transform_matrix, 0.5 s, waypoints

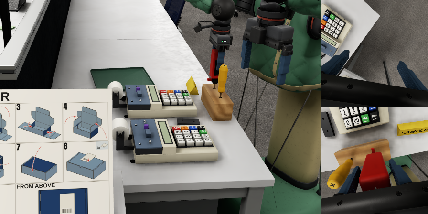R 435 -13 173, 0 0 -100, -42 -91 0, 64. L 716 466 353, 0 0 -100, 0 100 0, 110. Base. Camera 1479 1145 711, -51 -74 -43, -84 55 5
right matrix: 0.909 -0.416 -0.001 0.435 -0.416 -0.909 -0.003 -0.013 0.000 0.003 -1.000 0.173; gripper: 0.064
left matrix: -1.000 0.000 -0.002 0.716 0.000 1.000 0.000 0.466 0.002 0.000 -1.000 0.353; gripper: 0.110
base: 0.000 0.000 0.000

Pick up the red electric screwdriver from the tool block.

right matrix: 0.909 -0.416 0.000 0.434 -0.416 -0.909 -0.002 -0.013 0.001 0.001 -1.000 0.168; gripper: 0.024
left matrix: -1.000 0.000 -0.002 0.715 0.000 1.000 0.000 0.466 0.002 0.000 -1.000 0.354
